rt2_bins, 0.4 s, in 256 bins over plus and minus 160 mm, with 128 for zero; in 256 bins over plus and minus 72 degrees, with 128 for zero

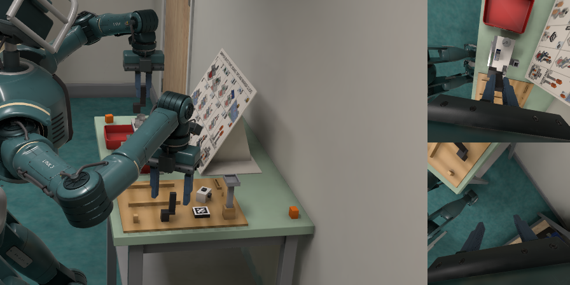R 369 -302 189, 0 0 -100, 86 -51 0, 64. L 372 226 230, 1 0 -100, 100 0 1, 15. Base. Camera 125 -1615 930, 22 88 -41, 97 -21 7

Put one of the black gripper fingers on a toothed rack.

0 128 128 128 128 128 128 109 130 150 108 128 128 128 255 128 128 128
